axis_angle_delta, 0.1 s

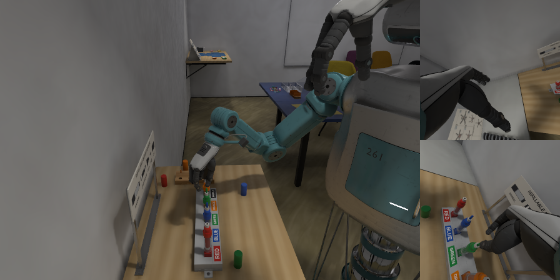R 489 -350 977, 0 0 -100, 99 15 0, 10, tips 14 28 125, 15 62 125, 6 44 74. L 472 27 1382, 0 0 -100, -100 0 0, 96, tips 15 12 123, 21 -106 124, 4 -106 125. Base. Camera 834 252 1465, -48 -77 -43, -85 53 -1

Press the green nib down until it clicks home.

right position: -1.2 -0.2 0.1; rotation: 0.08 -1.00 -0.01 0.2; gripper: 0.8; thumb: 0.1 0.3 0.0; index: 0.0 0.0 0.0; middle: 0.0 0.0 0.0
left position: -0.1 0.0 0.0
base: 0.0 0.0 0.0
